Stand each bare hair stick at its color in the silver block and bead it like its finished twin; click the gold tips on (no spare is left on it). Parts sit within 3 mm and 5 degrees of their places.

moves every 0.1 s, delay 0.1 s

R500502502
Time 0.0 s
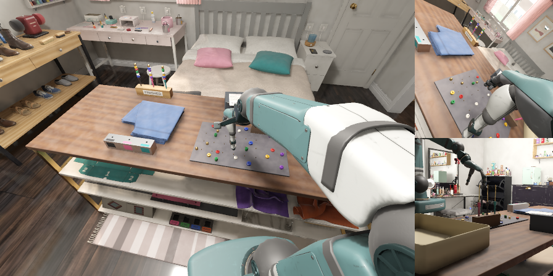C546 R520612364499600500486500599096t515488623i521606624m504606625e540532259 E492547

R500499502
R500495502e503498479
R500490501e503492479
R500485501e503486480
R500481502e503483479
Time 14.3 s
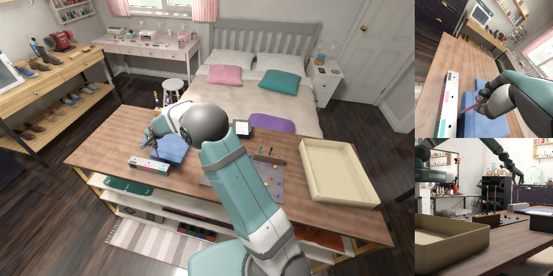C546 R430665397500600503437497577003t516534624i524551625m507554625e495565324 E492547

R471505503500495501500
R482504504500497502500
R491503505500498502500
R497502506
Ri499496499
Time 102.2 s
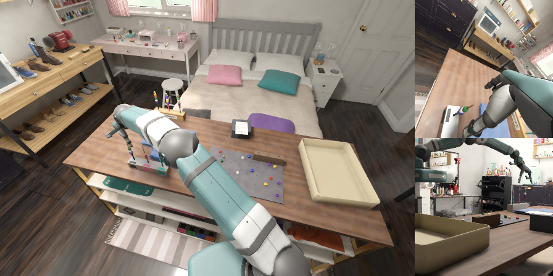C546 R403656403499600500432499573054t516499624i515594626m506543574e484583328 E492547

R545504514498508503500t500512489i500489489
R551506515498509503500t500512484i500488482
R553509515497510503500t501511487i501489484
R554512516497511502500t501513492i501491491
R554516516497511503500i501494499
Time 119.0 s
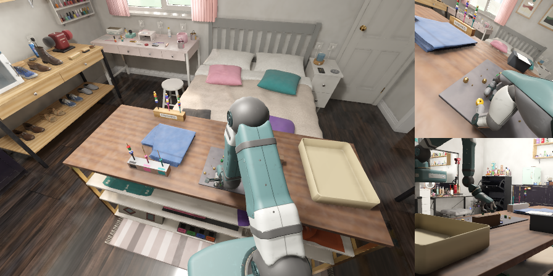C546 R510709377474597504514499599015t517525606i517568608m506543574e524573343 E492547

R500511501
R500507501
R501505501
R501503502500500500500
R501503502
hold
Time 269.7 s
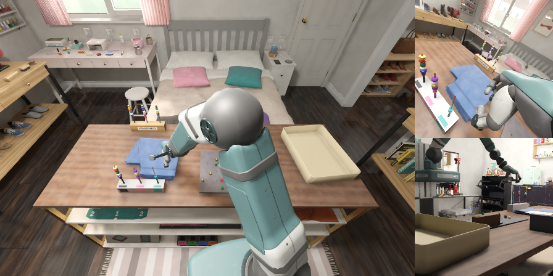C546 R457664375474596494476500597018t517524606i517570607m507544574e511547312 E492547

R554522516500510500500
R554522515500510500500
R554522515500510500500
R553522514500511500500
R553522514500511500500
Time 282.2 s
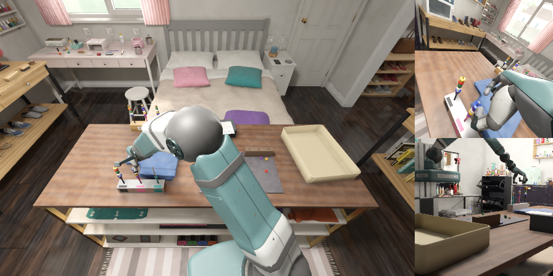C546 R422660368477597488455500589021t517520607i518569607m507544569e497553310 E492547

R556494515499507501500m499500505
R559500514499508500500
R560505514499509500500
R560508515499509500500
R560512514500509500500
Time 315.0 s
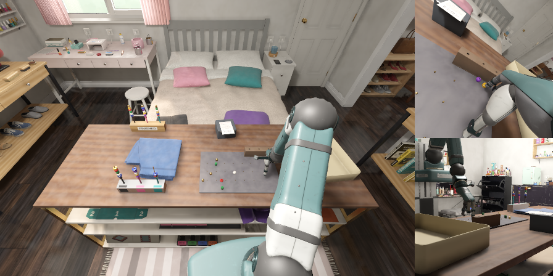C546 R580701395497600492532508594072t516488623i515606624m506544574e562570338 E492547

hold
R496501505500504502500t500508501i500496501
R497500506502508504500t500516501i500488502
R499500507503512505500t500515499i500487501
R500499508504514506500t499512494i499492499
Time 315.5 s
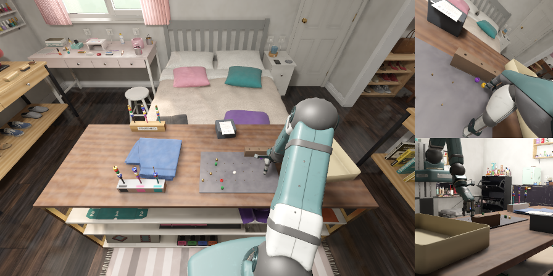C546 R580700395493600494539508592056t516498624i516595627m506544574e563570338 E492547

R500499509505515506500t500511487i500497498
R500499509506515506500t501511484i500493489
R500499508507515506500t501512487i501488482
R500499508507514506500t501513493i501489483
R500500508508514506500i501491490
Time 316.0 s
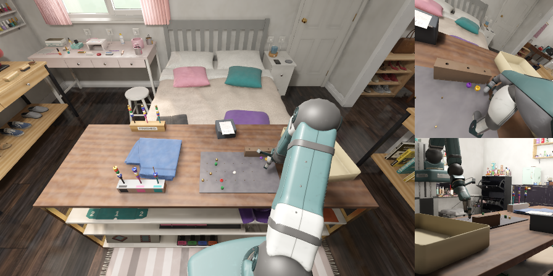C546 R583699398481598508559505580032t517515609i516582617m506544574e564570337 E492547

R500500509508514506500t500505500i501490498
R500501509509513506500t500501500i500495500
R500502509510513506500t500499500i501495500
R500506509510512505500
R500510509509510504500t500502500
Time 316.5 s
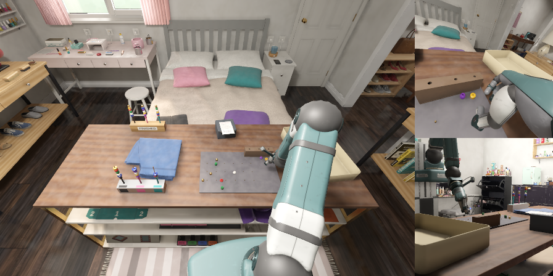C546 R586698402473591532578502562018t517523607i517570608m506544574e566573339 E492547

R498515508506507503500t500501499i500498499m500500499
R496517506504504501500t500502500i499500500m500500501
R495515504i500498500m500500499
R495510504t500499500i500500501m500500501
R494506504t500501500
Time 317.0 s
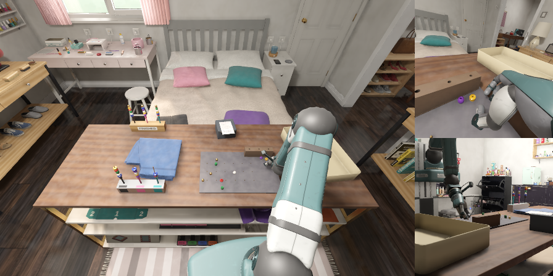C546 R587704404472586542583500556015t517525606i517568607m506544574e568580342 E492547

Ri500501500
R494502504t500501500
hold
R494501504499500500500t500494500i499506500
R493497503496498498500t498486507i498516510
R492493503493495496500t499481515i498526518
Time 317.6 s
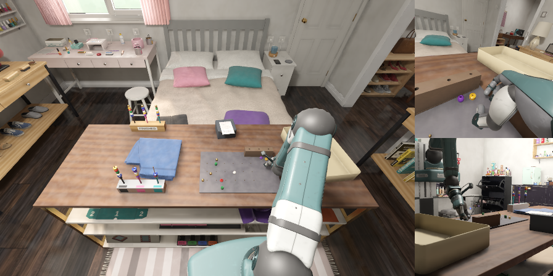C546 R587705404472587541583500556016t517525606i517569608m506544575e568580342 E492547

R491489502491492495500t499473517i499531514
R491486502489489494500t502474510
R491485502489488493500t500481502i501510499
R491486502490487493500t499491499
R490488502490487492500
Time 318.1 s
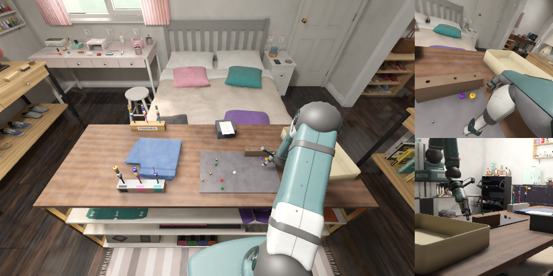C546 R586698402476595520571503571070t516490623i515605624m506544575e565570337 E492547

R490488502491486492500
R490488502492486492500
R490490501492486492500
R491494501493486492500
R491498502494486492500
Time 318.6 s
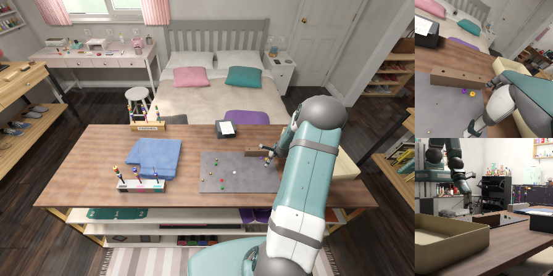C546 R584691400487599500550506586072t515488623i515605624m506544575e562565334 E492547

R490504502494487493500
R491511502495489494500
R493518503498494496500
R494521504
R494517504
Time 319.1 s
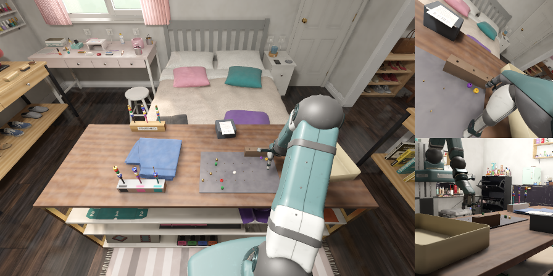C546 R583694399497600492533509594072t515488623i515605624m506544575e562567336 E492547

R495510504
R495505503
hold
R495502504
hold
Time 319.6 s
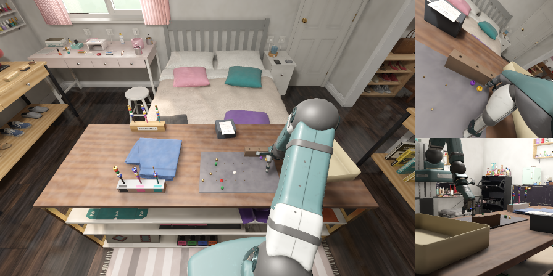C546 R583699399497600492534508594072t515488623i515605624m506544575e563570338 E492547

R494503504
R492510504499500500500
R490516505499499499500
R492516505
R494511504
R494506503
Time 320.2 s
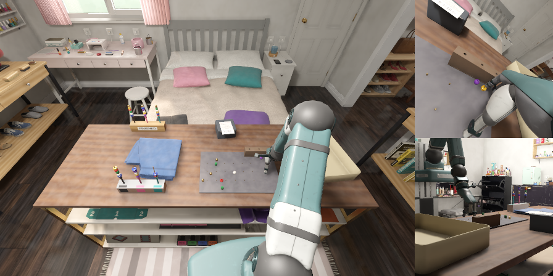C546 R582704399497600492532509594072t515488623i515605624m506544575e563574340 E492547

hold
hold
hold
R494503500
R493503497
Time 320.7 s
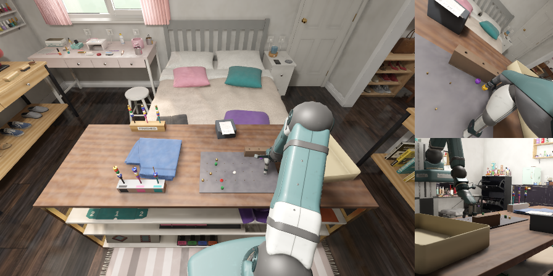C546 R582704399497600492532508594072t515488623i515606624m506544575e563574341 E492547

R492503494
R491502492
R491502493499501500500i500498501
R493500497
R494495501
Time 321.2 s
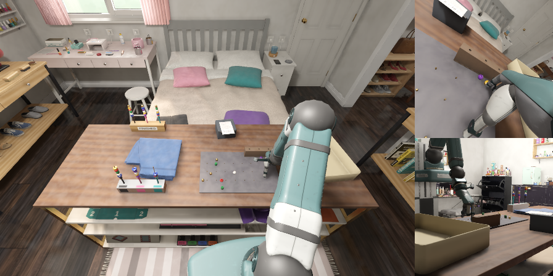C546 R580704394497600492533509594071t515488623i516605624m506544575e563572339 E492547

R495490503
hold
R495499504i500501500
hold
hold
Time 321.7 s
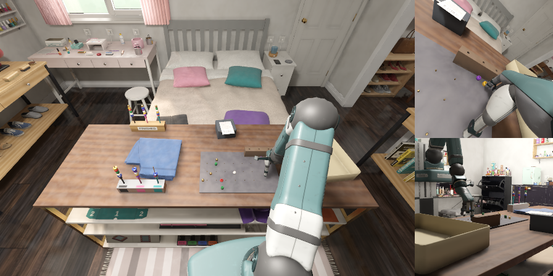C546 R580701394497600492533509594072t515488623i516605624m506544575e562569338 E492547

R495501504501504501500t500510501i499495501
R497500506502508503500t500516500i499487501
R499500508503512505500t500515499i500487501
R500499509504514506500t500512494
R500499508505515506500t500512487i500492490
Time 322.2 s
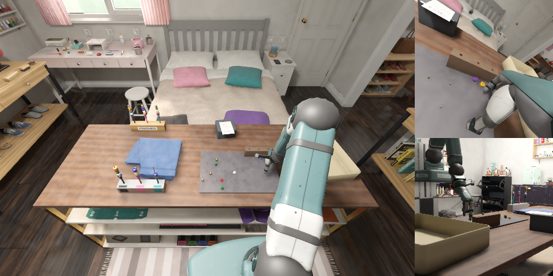C546 R581700395488599498546507588047t515505622i515590626m506544575e563569337 E492547

R500499509506515506500t501511485i500490484
R500499509507514506500t501511488i501489483
R500499509507514506500t501512493i501491489
R500499509508514506500t501509497i502490496
R500499509508514506500i501491499
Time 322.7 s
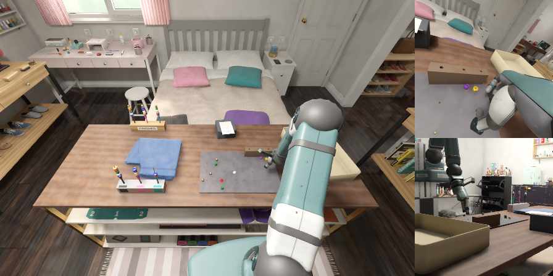C546 R583699398478597513565504576024t516521607i516576608m506544575e564570337 E492547

R500500510509513506500t500501500i500495500
R500502510510513506500t500499500i500497500
R500506510510512505500
R499510510509510505500t500498500i500499500
R497515508506507503500t500501499i500497499m500500498
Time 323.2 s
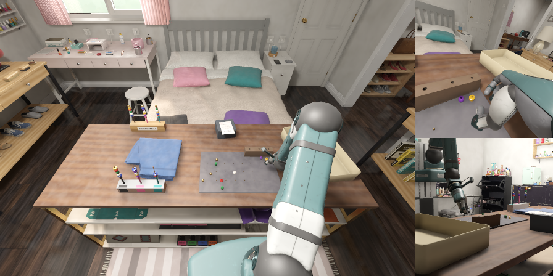C546 R586699403472588538581501558018t517523606i517568607m506544575e567574339 E492547

R496518506504504501500t500502500i500500501m500500499
R495515505i500498500
R495510504i500501501m500500501
Ri500501500
R494503504
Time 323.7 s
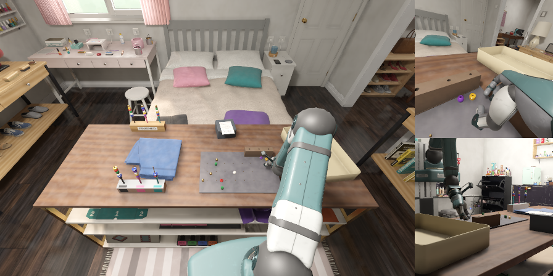C546 R587705404472587542583500556015t517525606i517567608m506543574e568580342 E492547

hold
hold
R493499503497498498500t499494500i499506500
R492495503493495496500t498486507i498516510
R491492502491492495500t499482514i498526517
R490490502490490494500t499474516i499531513
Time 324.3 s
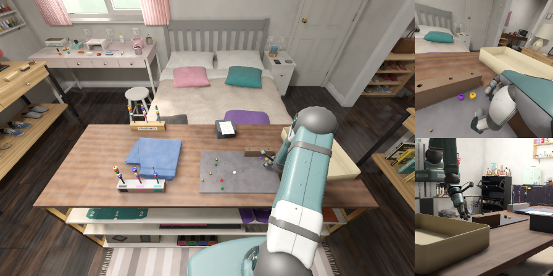C546 R586703403473590535580501560029t516517610i515579614m506544574e567578341 E492547

R490489502489488493500t502475510
R490490502489488493500t501481504
R490490502490488493500t500491500
R490491503491487493500
R490492502492487493500
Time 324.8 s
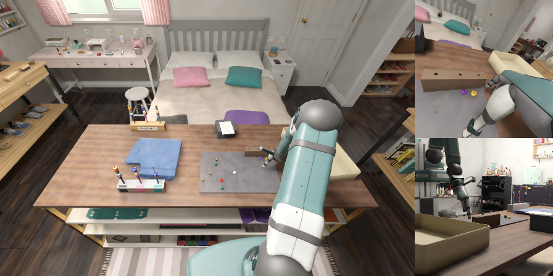C546 R585697401479597512564505577071t516488623i515605623m506544574e565570337 E492547

R490492502493487492500
R490494502493486492500
R490496503494486492500
R491500503495487493500
R491505502495488493500
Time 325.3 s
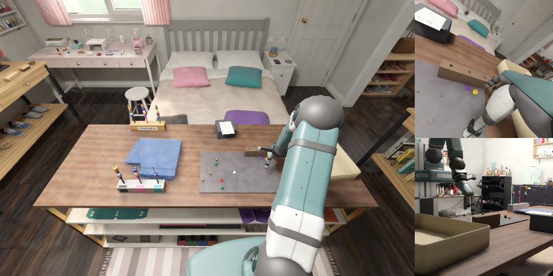C546 R583693399492600495541507591071t516488623i515605623m506544574e562566335 E492547

R492512502496492495500
R493516503498496497500
R494514504
R495509504
R495505504
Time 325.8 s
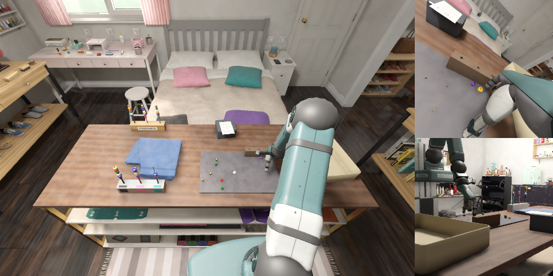C546 R582699399497600492533509594071t516488623i515605623m506544574e562569338 E492547

hold
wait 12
R494503503
R493509504
R493516504500500499500
R493515504
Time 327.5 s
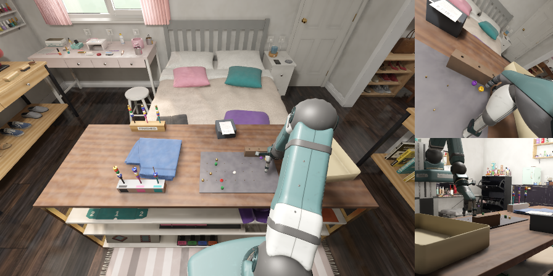C546 R582701399497600492533509594071t516488623i515605623m506544574e563572340 E492547

R494510504
hold
hold
hold
hold
R494503501
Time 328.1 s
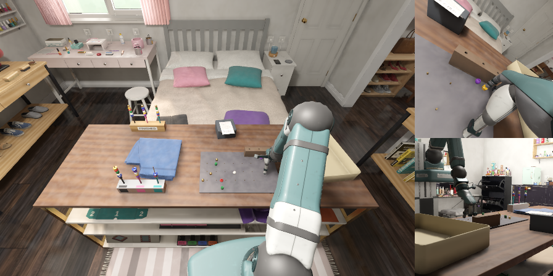C546 R582704399497600492533508594071t516488623i515605623m506544574e563574340 E492547

R493504497
R492503494i501500500
R491503492
R492502493i501498501
R493499497i500496501
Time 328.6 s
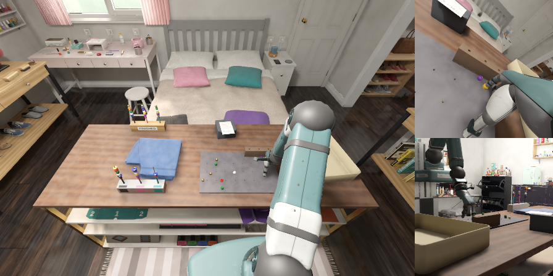C546 R580705394497600493533508594072t516488623i516607623m506544574e563572340 E492547

R494494501i500494502
R494491503
R494494503i500501500
Ri499504499
hold
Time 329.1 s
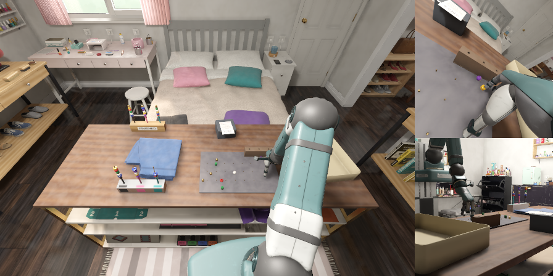C546 R580701393497600492533508594070t516488623i516604624m506544574e562569338 E492547

hold
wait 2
R496501505500504501500t499515501i500483500
R498500506502508503500t499516500i500482498
R499499508503512505500t499514498i500484495
R500499509504514506500t500509493i501486483
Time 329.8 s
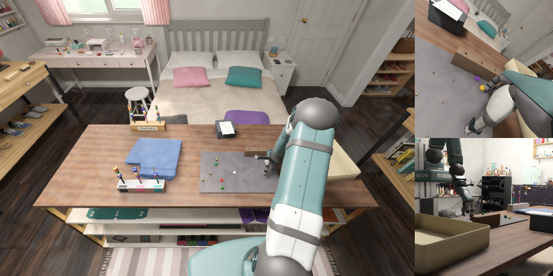C546 R581701394493600495539508592049t515502624i515589623m506544574e563569337 E492547

R500499509505515506500t501511486i501488486
R500499509506515506500t501510485i501490489
R500499509507514506500t501511488i501491497
R500499509507514506500t501512494i501494499
R500499509507514506500i501495500
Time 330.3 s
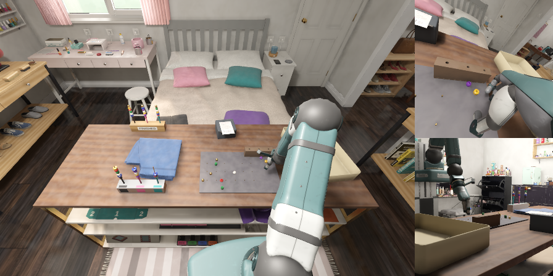C546 R583699398481598508559505580028t516516608i516574608m506544574e564570337 E492547

R500500509508514506500t500499500
R500500510509514506500t500498499i501496499m500500497
R500502510510513506500t500499500i500499500m500500501
R500506510510512505500t500503500m500500501
R500510510509510504500t500504500
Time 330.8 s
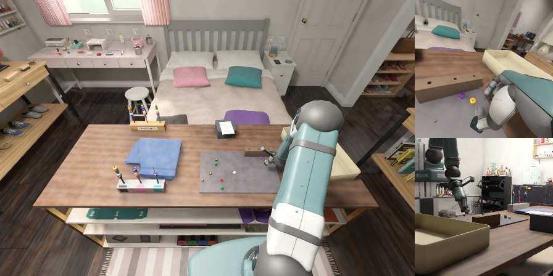C546 R586698402473591531578502562019t517522606i518567607m506543573e566573338 E492547

R498515509507507503500t500501500i500499500m500500499
R496517506504504501500t500502499i500497499m500500497
R495515504t500501500i500499500m500500499
R495510504i500501500m500500501
R494506504
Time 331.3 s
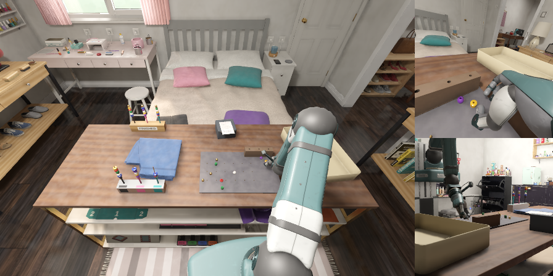C546 R587704404472587542583500556015t517525606i517566607m506543573e568580342 E492547

hold
R494502504
hold
R494502505
R490507513500499500500
R486512519500498500500
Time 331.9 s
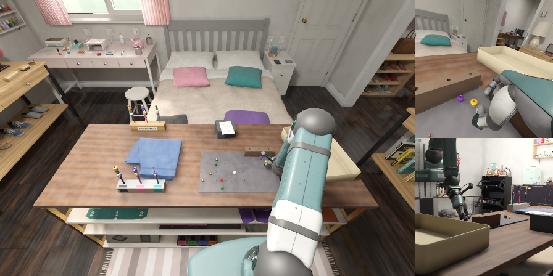C546 R587705404472587542583500556015t517525606i517568607m506543574e568580342 E492547

R487515516
R491516509
R493512506500500499500
R494509504
hold
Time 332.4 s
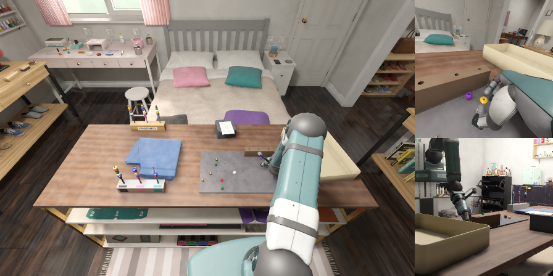C546 R584712409471586541581500558015t517525606i517568607m506543574e567587345 E492547

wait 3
R494503504t500501500
hold
hold
R495503504
hold
hold
Rt500505501i500496501
hold
Ri500495500
R495504504t500503500i501495500
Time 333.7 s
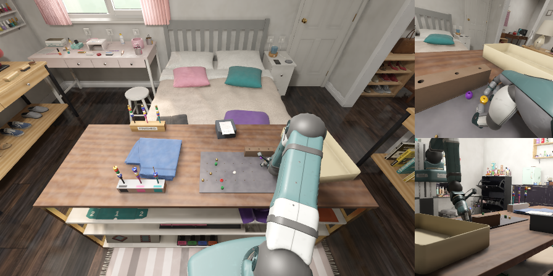C546 R584712409471586541581500558010t518529607i517565608m506543574e567587346 E492547

Ri501494500
Rt500498500i501495500
Ri500495500
Ri500494500
Rt499498500
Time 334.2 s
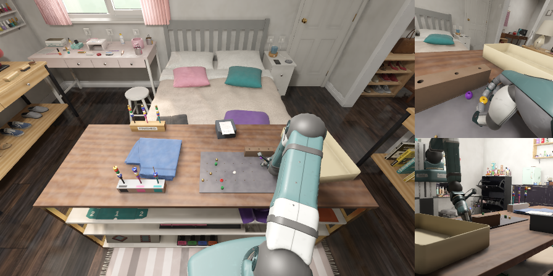C546 R584712409471586541581500558008t518528607i518559608m506543574e567587346 E492547

Rt499501499i500499499
Rt500505499i501498498m500500499
Rt500508498i501496497m500500497
Rt500508497i501494496
Ri501493496m500500497
